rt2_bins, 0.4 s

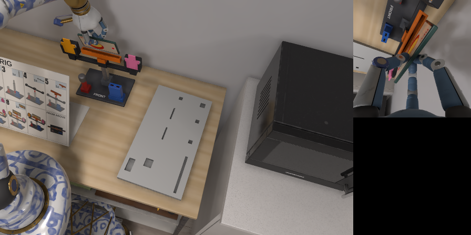R 648 -1 278, 19 -8 -98, 98 0 19, 6, tips 0 -14 147, 6 6 146, -8 6 145. Base. Camera -3 -415 1018, 49 6 -87, 26 -96 8

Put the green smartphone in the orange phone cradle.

0 124 128 124 122 119 129 255 128 128 128 128 128 128 128 128 128 128 128 128
